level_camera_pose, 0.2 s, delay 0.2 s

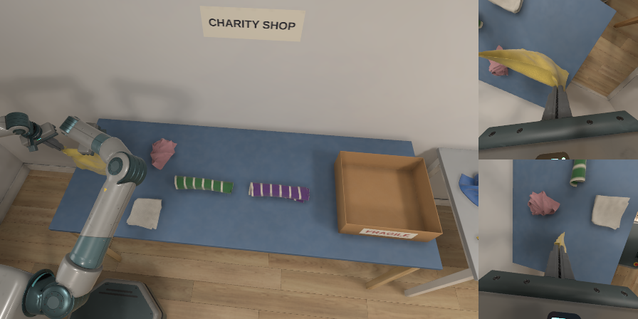R -632 1117 754, 3 97 25, -10 25 -96, 2. L -849 1117 776, 3 97 24, -87 14 -47, 2. Base. Camera 2245, -1 85 53, 100 2 0
R342779439503597525490525404002 L288779444503597524413514453002 B500500500

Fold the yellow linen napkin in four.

R341779422502599516490517402000 L286779428502599517413510452003
